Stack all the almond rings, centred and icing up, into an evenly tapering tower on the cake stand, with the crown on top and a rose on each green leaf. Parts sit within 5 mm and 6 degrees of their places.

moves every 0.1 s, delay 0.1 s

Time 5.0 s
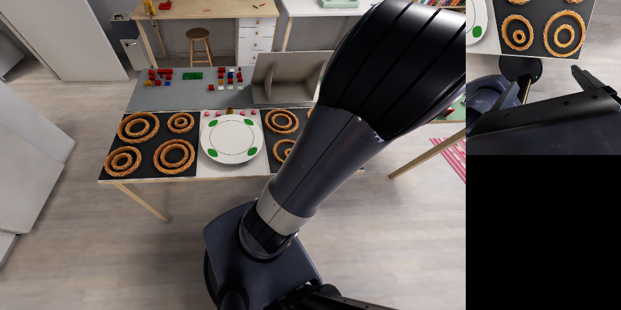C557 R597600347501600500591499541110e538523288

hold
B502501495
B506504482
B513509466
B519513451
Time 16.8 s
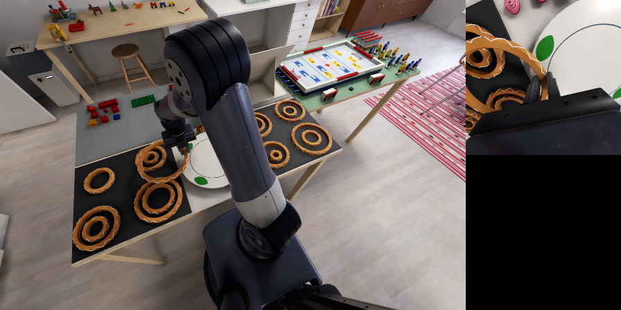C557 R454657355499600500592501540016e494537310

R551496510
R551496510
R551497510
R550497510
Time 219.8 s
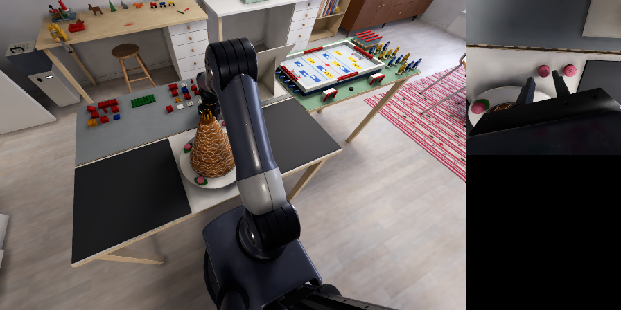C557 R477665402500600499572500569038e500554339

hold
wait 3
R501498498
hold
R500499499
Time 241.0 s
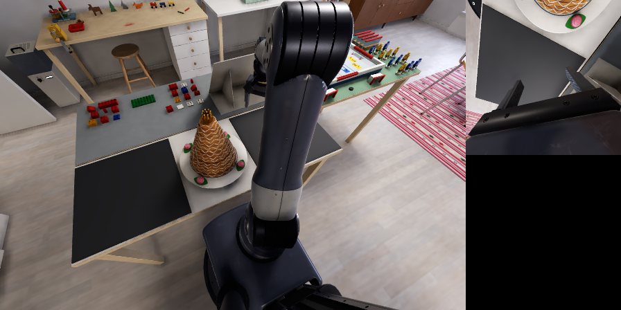C557 R527631390500600500409500541090e525534314

hold
hold
hold
hold
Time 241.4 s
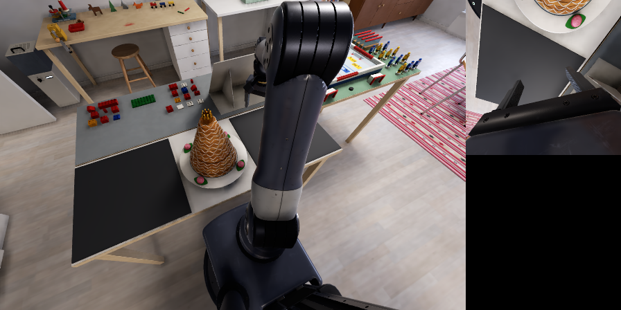C557 R527631390500600500409500541090e525534314

done
